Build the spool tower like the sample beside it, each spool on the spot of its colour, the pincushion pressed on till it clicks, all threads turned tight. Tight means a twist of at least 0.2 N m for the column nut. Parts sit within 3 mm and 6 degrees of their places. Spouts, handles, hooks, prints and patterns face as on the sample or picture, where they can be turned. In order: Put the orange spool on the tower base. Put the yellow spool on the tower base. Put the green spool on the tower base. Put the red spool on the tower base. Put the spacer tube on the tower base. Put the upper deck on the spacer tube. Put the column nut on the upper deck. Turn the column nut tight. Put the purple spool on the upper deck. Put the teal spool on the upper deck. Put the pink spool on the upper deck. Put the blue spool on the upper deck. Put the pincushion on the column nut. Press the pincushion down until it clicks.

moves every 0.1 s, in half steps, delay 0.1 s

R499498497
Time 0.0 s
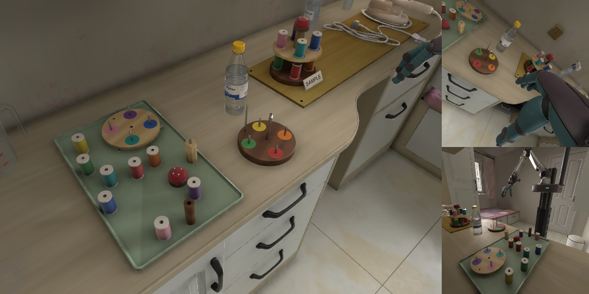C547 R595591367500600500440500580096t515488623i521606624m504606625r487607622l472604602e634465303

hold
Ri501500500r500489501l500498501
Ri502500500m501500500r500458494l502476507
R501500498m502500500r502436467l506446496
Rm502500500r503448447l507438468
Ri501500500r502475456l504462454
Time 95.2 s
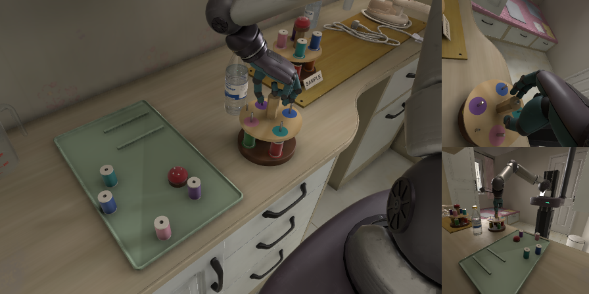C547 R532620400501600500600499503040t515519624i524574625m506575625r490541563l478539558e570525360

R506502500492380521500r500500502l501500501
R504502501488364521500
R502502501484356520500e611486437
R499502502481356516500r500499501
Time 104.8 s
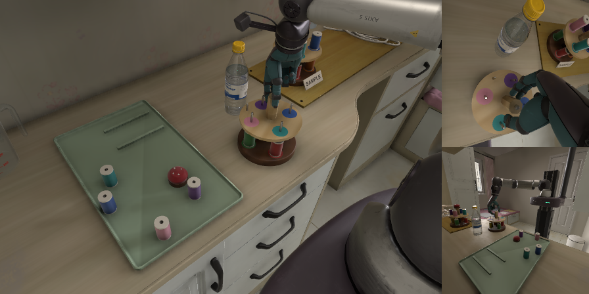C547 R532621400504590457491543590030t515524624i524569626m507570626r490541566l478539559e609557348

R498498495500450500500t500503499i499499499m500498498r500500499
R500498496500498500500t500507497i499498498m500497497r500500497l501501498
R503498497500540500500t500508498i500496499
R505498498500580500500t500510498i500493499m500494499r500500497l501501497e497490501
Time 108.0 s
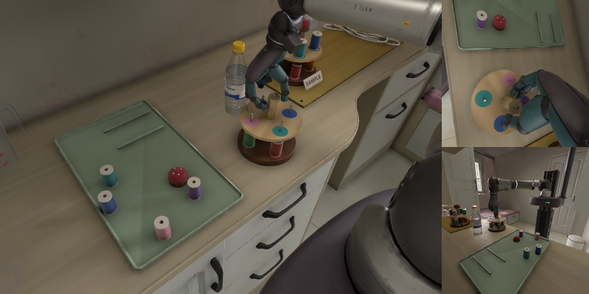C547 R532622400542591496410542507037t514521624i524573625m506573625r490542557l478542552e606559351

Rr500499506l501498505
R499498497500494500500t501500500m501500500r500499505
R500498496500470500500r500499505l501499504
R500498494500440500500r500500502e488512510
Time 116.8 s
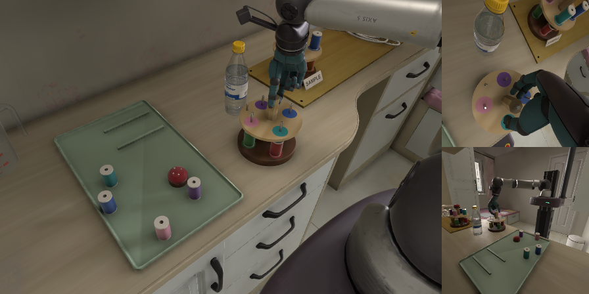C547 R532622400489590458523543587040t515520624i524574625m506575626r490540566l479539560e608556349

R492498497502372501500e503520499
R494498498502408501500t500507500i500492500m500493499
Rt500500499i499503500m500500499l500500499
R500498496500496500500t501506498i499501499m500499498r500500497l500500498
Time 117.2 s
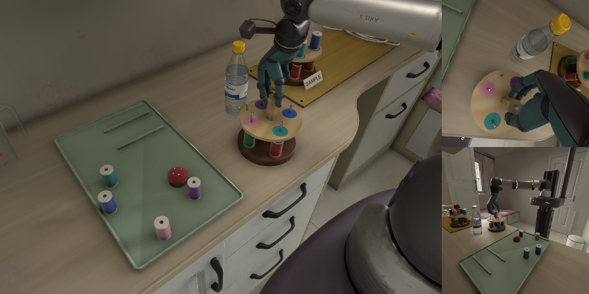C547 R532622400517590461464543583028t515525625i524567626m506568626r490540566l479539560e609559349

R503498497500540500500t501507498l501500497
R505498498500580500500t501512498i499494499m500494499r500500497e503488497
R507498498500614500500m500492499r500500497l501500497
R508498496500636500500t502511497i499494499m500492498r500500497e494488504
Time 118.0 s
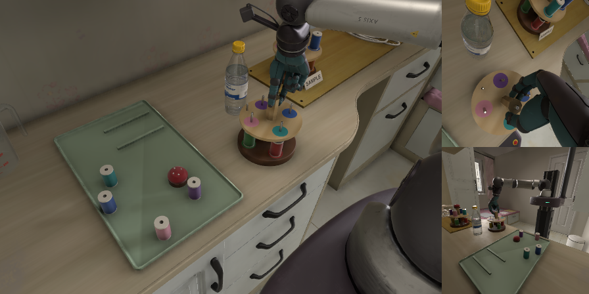C547 R533622400475591466552542574027t514526624i523567625m506569625r491540559l479539554e609556349

R504498489498654499500r500501498l500501498e475508521
R502498488498654499500e475512521
R500498487498654499500e475514521
R499500487499654502500r499501499l500501499e482514515
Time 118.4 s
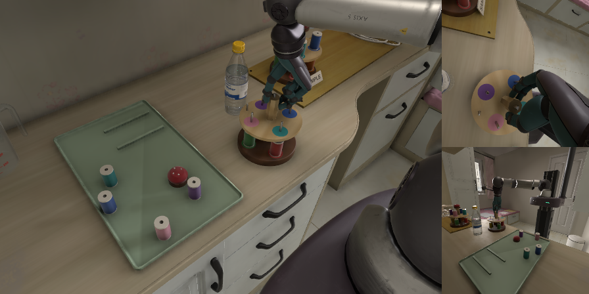C547 R533622400458591496590542510027t514527624i523567625m506569625r491541557l479540552e606556351

R496500488499654502500e480488514
R493500489499654502500
R493498491499654502500r500502499l500501500
R490498492500654500500
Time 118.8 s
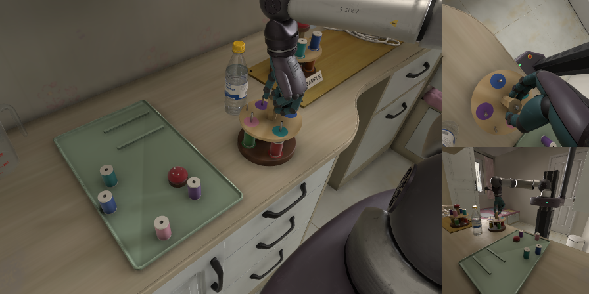C547 R533622400469590529567543439027t514527624i523567625m506569625r490541556l478541551e602556354

R489498494500654500500e497508503
R491498497500654500500e499512502
R490500498501654503500e508510495
R491500501501654503500e514504490
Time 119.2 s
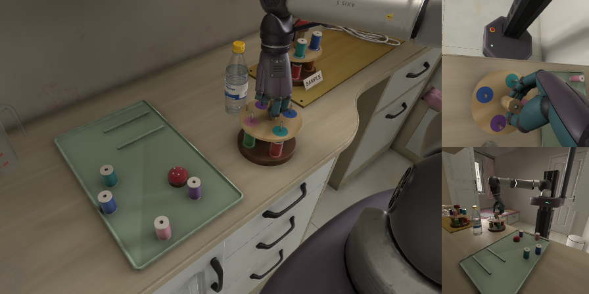C547 R532622400502591542498542409026t514527624i523568625m506569625r490543556l478542551e601556355

R490498503502654501500e518498487
R492498504502654501500e515494488
R493498506500652500500
R496498505502642501500t501506499i500497499m500496499
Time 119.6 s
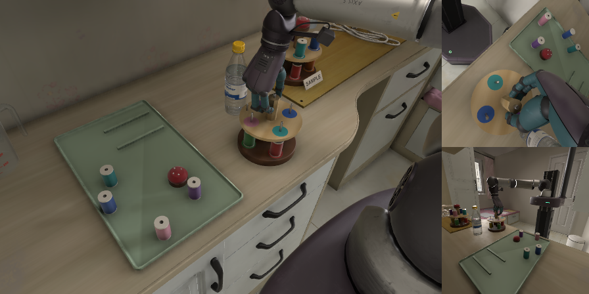C547 R532622400533591527431543442026t514527624i523568625m506569625r490543556l478542551e603556354

R498498506500624500500t499500500i500500501m500500501
R499500502502594501500t500498500i500502500m500502500e510480489
R500500500t500496500i500504500m500505500
Rt501495500i500504499m500505499
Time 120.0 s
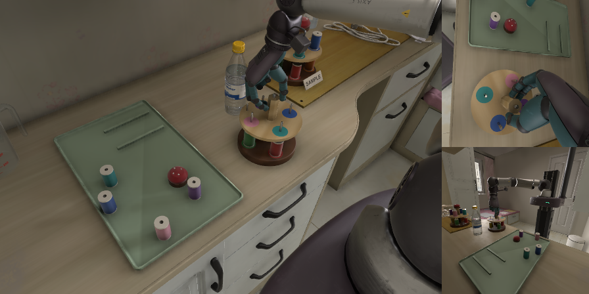C547 R532622400542591501409542497030t514525624i524569626m506570626r490543556l478542551e605552351

R499498497500508500500
Ri500502500r500498504l500499501
Rt500498500r500499504l501498505
Ri500501500r500498507l500499504
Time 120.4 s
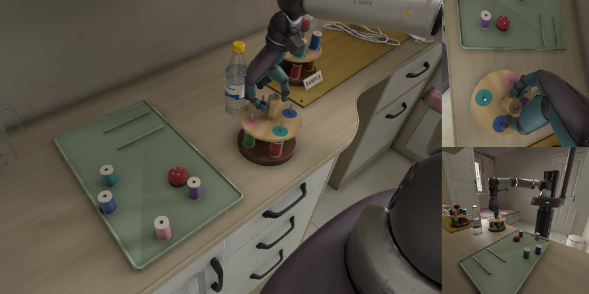C547 R532622400542591499409542503038t515521624i524573625m506574625r490542558l478541552e605552351

R501498496501494498500i500501500l500499503
R502498494501470498500r500500504l500500502
R501498492500440500500r500500502
R502498490500402500500r500500502l501500502e490522511
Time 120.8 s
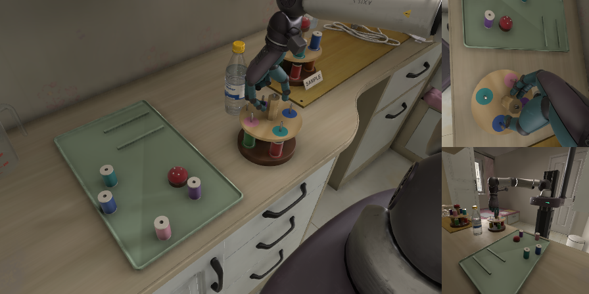C547 R532622400543590502410543496039t514520624i524574625m506574625r490541564l478540556e605552351

R502498490500374500500e486528514
R503498491500356500500r500500502l500500502
R507498492500348500500
R507500492499346502500e485508512
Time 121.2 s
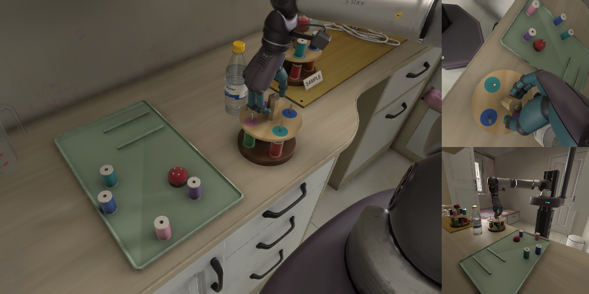C547 R532622400532590528432543440040t514520624i524574625m506574625r490541566l478540558e603555353

R509498493499344502500e488504508
R508498495500344500500e494502504
R509498499500344500500l501499501e494498504
R508498501500346500500e497492501
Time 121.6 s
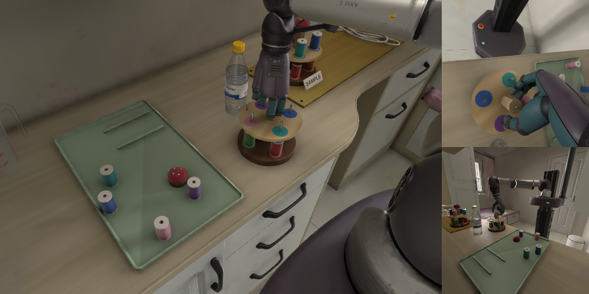C547 R533622400499590543501543410040t514520624i524574625m506574625r490541566l478540559e602556354

R509500503500346500500e501488498
R509500503501346498500e507486494
R507498505501344498500e512486490
R504498506501344498500e510486491
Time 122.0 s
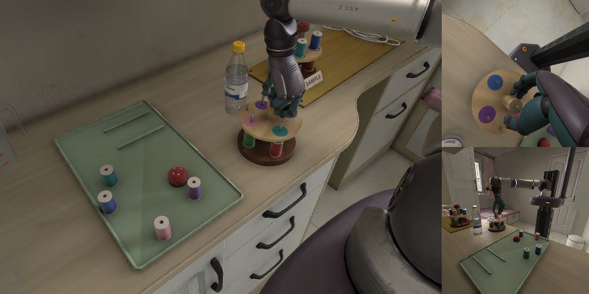C547 R533622400467590528569543442040t514520624i524574625m506574625r490541566l479539560e602555354

R500498506500344500500
R500498506500344500500
R498498506500344500500e519492484
R498498506501344498500
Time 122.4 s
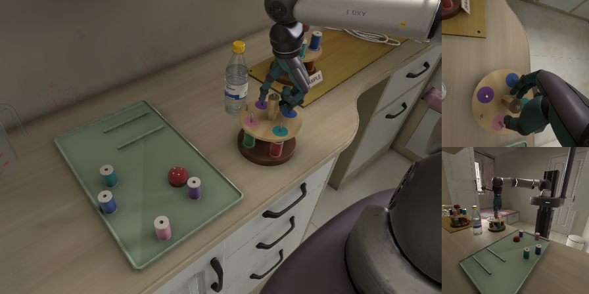C547 R533622400457590493589543515040t514520624i524574625m506574625r490541566l479539560e604552352

R494498504501346498500e518506485
R494498504501346498500
R491498501502346501500e518518487
R491498501502344501500e514520490
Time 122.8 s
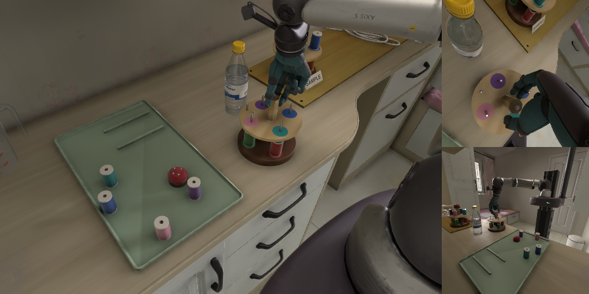C547 R533622400478590463547543577040t514520624i524574625m506574625r490541566l479539560e607552350

R490500498502348501500t501506500i500495500m500495500e511524493
R492500497502364501500t501512500i500489500m500489500e505522498
R493498495502388501500i500489500m500489500e499518502
R497498497500430500500t500502500i499500500m500499500r500500499l500500499
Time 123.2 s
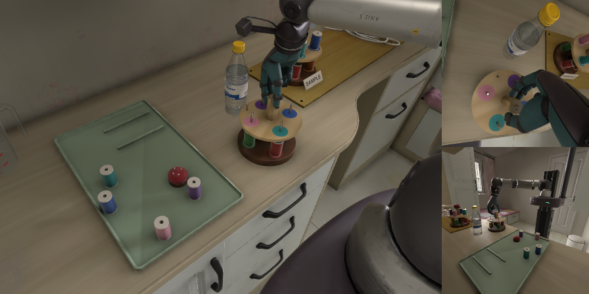C547 R532622400511590459477543587028t515526624i524568625m506569626r490541566l479539560e609556348

R500498496500472500500t500506498i499501499m500499498r500500497l500500498
R501500496500520500500t499508498i499500499m500498498l501500497
R505498498500558500500t499510497i500495499m500494498r500500497
R507498498500596500500t500509498i500494499r500500497l501501497e498484499
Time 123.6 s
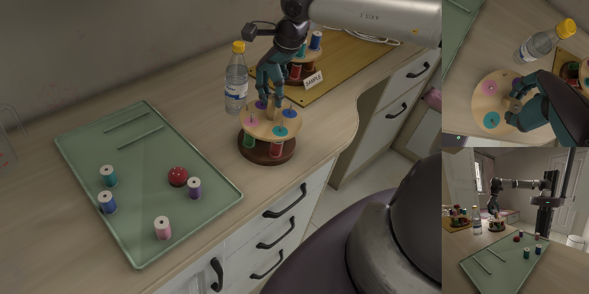C547 R532622400517590461464543583027t515527624i524569625m506570625r490541564l479539557e609557348

R509498499500624500500r500500497
R510500497500642500500t501510498m500492498r500500497l500500498e492486505
R510498495500650500500t502511497i499495499r500500497l500500498e488486508
R509498493500652500500t501509498i499496499m500493498l500500498e485490512
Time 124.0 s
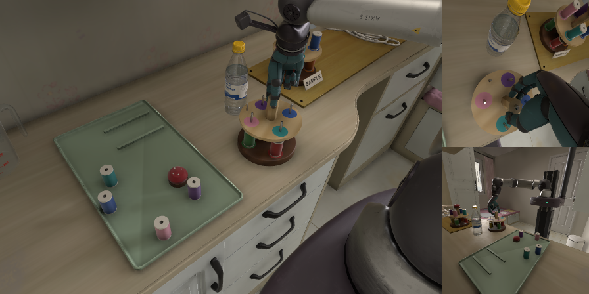C547 R533622400489590459523543587026t515527624i524567625m506569625r490540560l479539555e609554348

R508498490498654499500r500501497l500501498e482492515
R506498489498654499500l500501498e479498518
R504500489498654499500e481502516
R502500488500654500500t502509498r499501499l500501499e479506518
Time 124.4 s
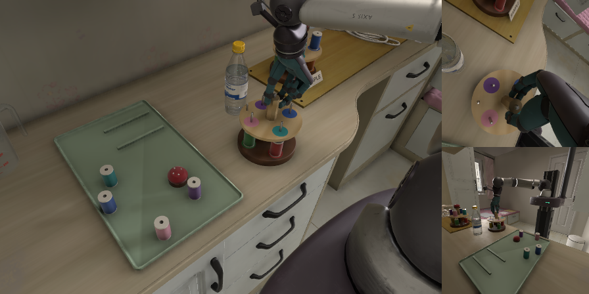C547 R533622400462590481581543540026t515527624i524567625m506569625r491541557l479540552e607552350

R500498487500652500500e479510518
R499498487500652500500e479514518
R496498488500652500500t501510497i499495499r500501499l500501499e484514513
R493498489500654500500e490516509
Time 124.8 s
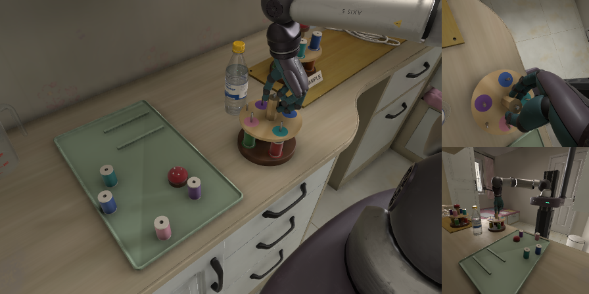C547 R533622400461591516584542466026t515527624i524567625m506569625r490542557l478541551e603554353

R493498491499654502500t501509498i499496499r500501499e493516506
R490498492499654502500e493516506
R489498494500652500500e499514502
R491498497500652500500e503508499
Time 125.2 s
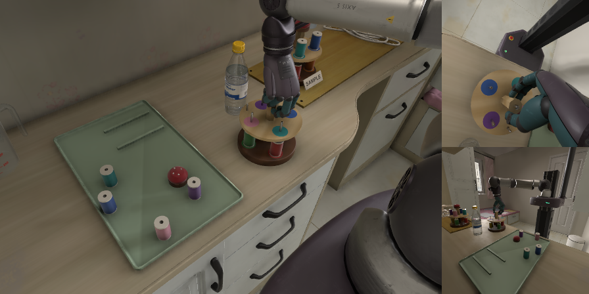C547 R533622400486591540530542415026t515527624i524567625m506569625r490543556l478542550e601556355

R490498498502652501500e508506495
R491498501502654501500e512500492
R491498501502650501500t501507499i499497500m500495499e518498487
R492498504502634501500t500502500i500499500m500498500e515494488
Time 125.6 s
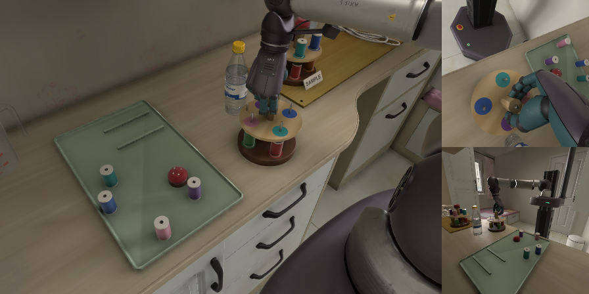C547 R532622400521591537456542421026t515527624i524567625m506569625r490543556l478542550e602557354

R495498502500612500500t500499500i500501500m500501500
R497500501500574500500t500497500i500503500m500504500
Rt501495500i500505500m500506500
Rm500504500
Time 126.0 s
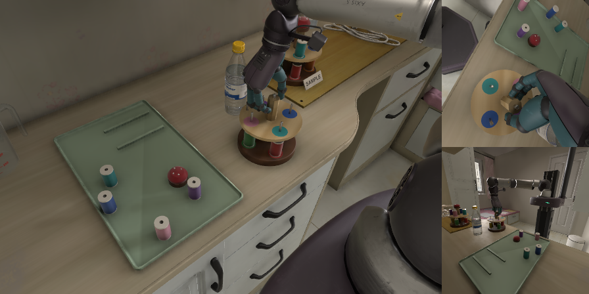C547 R532622400538591519420542458031t515524624i524570625m506571625r490543556l478542550e604556353

Rr500499502l500499501
Rt500498500r500497503l501498505
Ri499501500r500498506l500498504
R501496496502486501500r500499504l501498506
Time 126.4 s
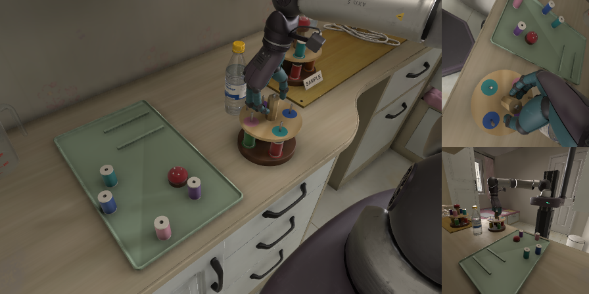C547 R532623400538591518418542461038t515521624i524573625m506574625r490541558l478540553e604556353

R502494494502462501500t500499500
R503492492500430500500r500501504l501500504
R505490493500398500500l500500502e488508510
R505488493500378500500r500500502e485504512
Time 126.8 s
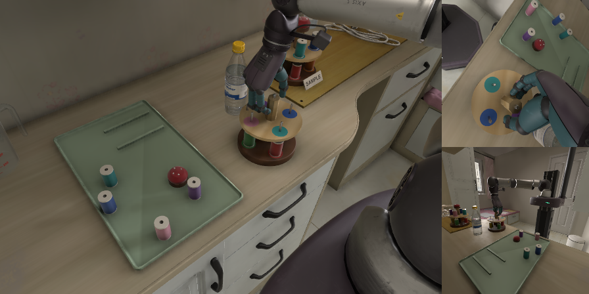C547 R533622400533591527429542443039t515520624i523574625m506574625r490541563l479539558e604556353

R507486494500366500500r500500502l500500501e488500508
R508486495500364500500r500499501e492496505
R508484495500362500500e492494505
R510486497500362500500e497492501
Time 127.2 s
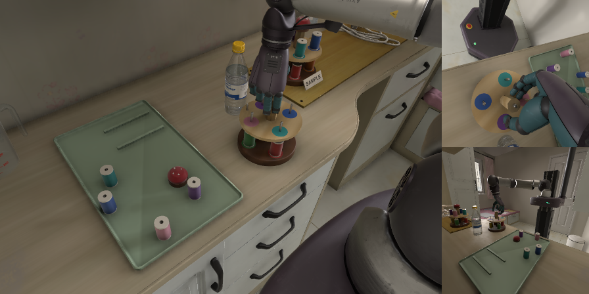C547 R533620400507590542485543411039t515520624i523574625m506574625r490540566l478539560e602556354

R507490498500362500500e497490501
R508492503497362497500e495486502
R505496504492362493500e483460506
R502496505490362488500
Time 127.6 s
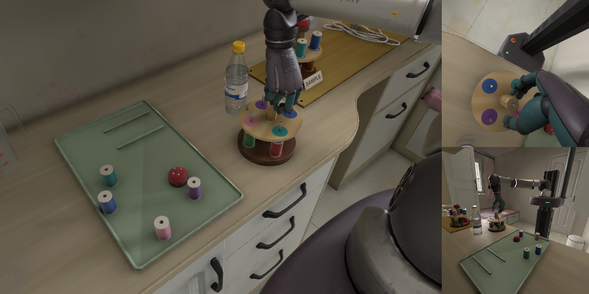C547 R533618400476591535551542425039t515520624i523574625m506574625r490540566l478539560e602555354

R500496504489362483500
R499496504492362480500
R499498504495362479500
R499498504499362478500
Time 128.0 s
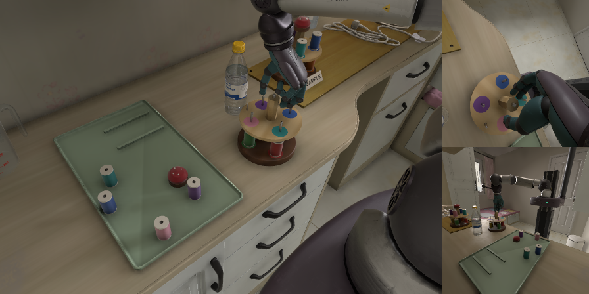C547 R533618400468594507593533481039t515520624i523574625m506574625r490540566l478539560e598548356

R497498503504362478500
R496498500508362479500e521468478
R496496499511362483500
R495498496514362484500e552482457
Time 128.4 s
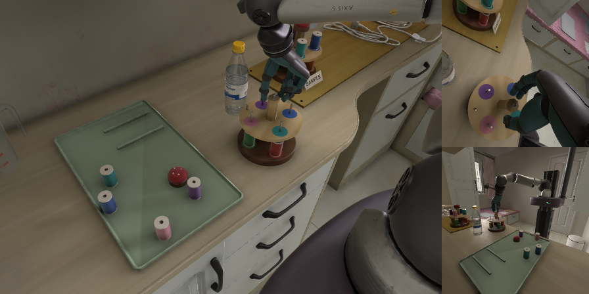C547 R533618400482598489583522552039t515520624i523574625m506574625r490540566l478539560e598541354

R497498497518362487500
R496498494520362492500e576498434
R498498495521362495500
R498496493522372499500e581512419
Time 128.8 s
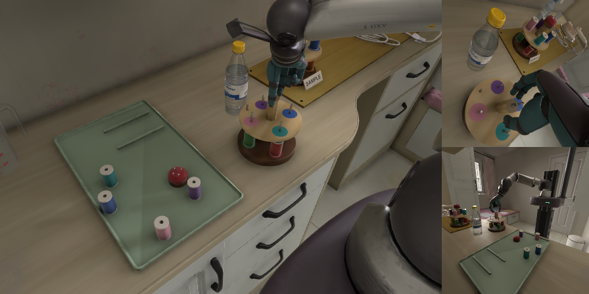C547 R533619400498599489524511597039t515520624i523574625m506574625r490540566l479539560e607539347

R500496494518388502500
R500496496515418506500
R501496498509452503500e530512466
hold
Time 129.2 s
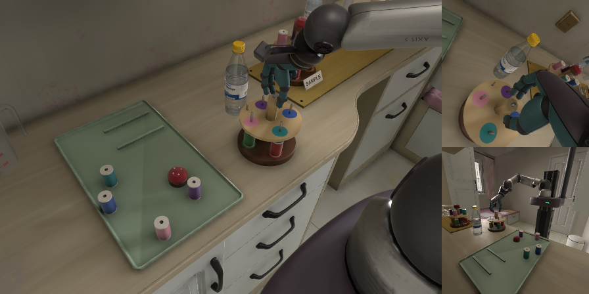C547 R533618400501600499465502594039t515520624i523574625m506574625r490540566l479539560e618539335

hold
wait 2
Ri500501500
Rt500496500i500505501m500496498
R499500497t499487502i497515502m499483487
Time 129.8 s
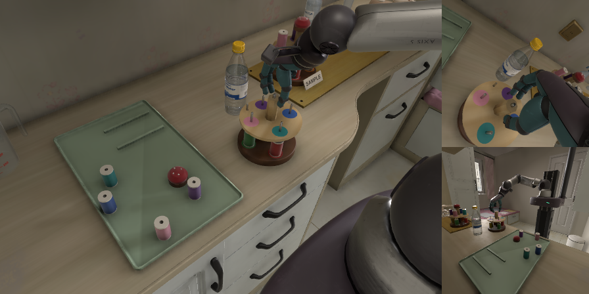C547 R533618400501600500460500592039t515520624i523574625m506574625r490540566l479539560e620541333

Rt500476500i495525500m499471468
Rt500474498i493525497m500476458
Rt500481497i494517496m501487464
Rm501498484
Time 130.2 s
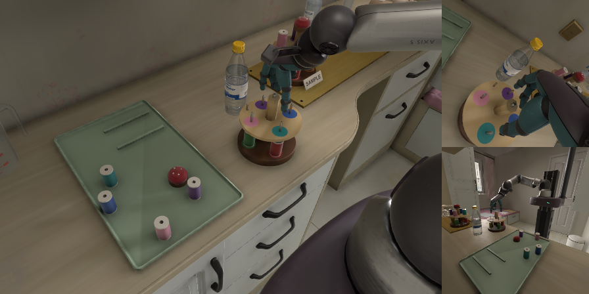C547 R533618400501600500460500592059t515498625i519598626m505546595r490540566l479539560e619541333

Rt500496499m500499494
Rm500500497
hold
hold
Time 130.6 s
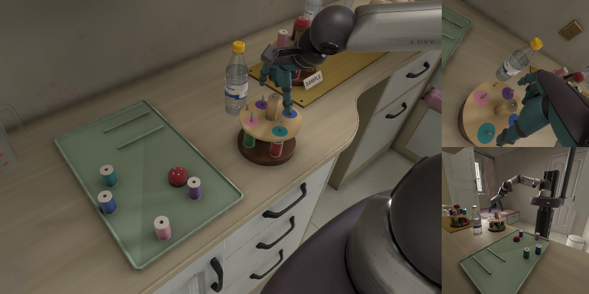C547 R533618400501600500460500592071t515488623i515606623m506543576r490540566l479539560e619541333

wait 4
R501500498t500512501i500487502
R499504497500498500500t500517501i500481502
R499506497t500515501
R499508497t500513500i500487500
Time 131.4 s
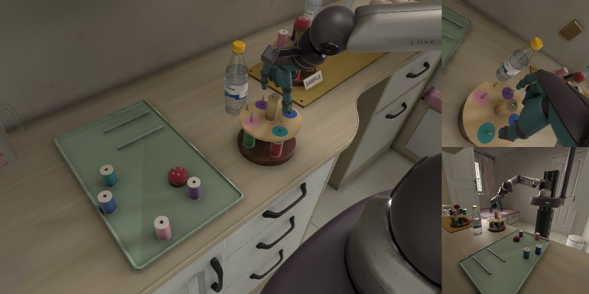C547 R533619400501600500460500592051t515501624i515591625m506544575r490540566l479539560e620541333

R499506497t500514500i500488500
R501506498t500514500i500488500
R501506498t500511500i500489500
R501508498500498500500t500507500i500495500
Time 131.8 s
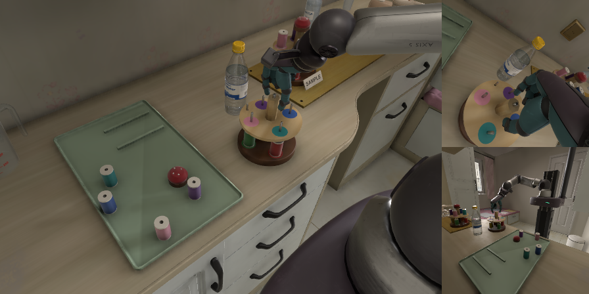C547 R533620400501600500460500591028t515517624i515576625m506543575r490540566l479539560e620542334

R499506497t500501500i500496500
R499506497t500502500
Rt500503499i500494499m500500499
Rt502517497i502482496m500500497r500500498l500500498
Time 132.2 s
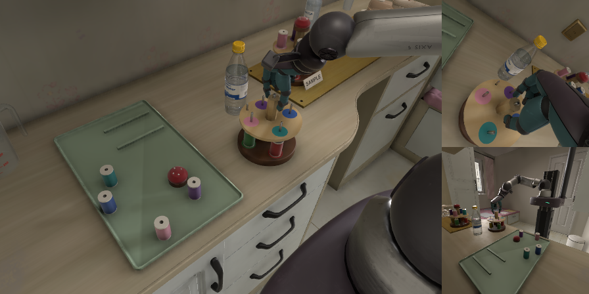C547 R533621400501600500459500591022t515521624i515572625m506543574r490540566l479539560e620542334

Rt501506499i501493499m500500499r499500500l500500499
Rt500501501i500503501m500500501r500500501l501500500
Rt500503500i500495499r500500501
Rt502520494i503479493m500500498r500501498l501500499
Rt503534485i505465484m500500497r500500497l500500497
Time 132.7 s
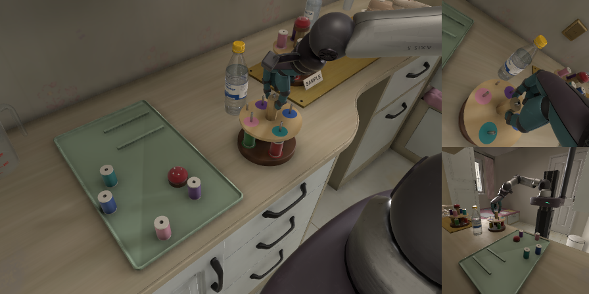C547 R533621400501600500459500591014t515527624i516568625m506543574r490540566l479539559e620542334

Rt504536483i506464482m500500497r500500497
R500500496t504536483i506463481m500500497r500500497l501500497
R499504497m500500497r500500497
R499506497m500500497l501501498
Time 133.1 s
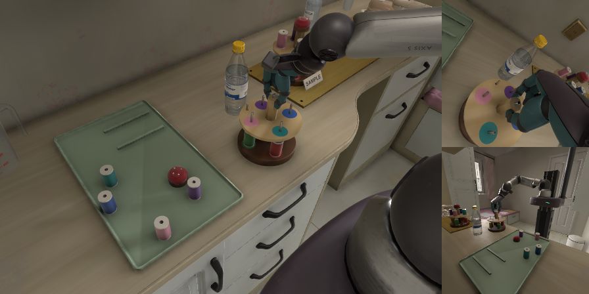C547 R533621400500600500459500591010t515530623i516566625m506543570r490540562l479539556e620543334

R501508498500502500500m500500497r500500497l500500498
R501510498500514500500
R501508498500528500500m500500497r500501497l500500498e495516513
R501508498500538500500e490520520
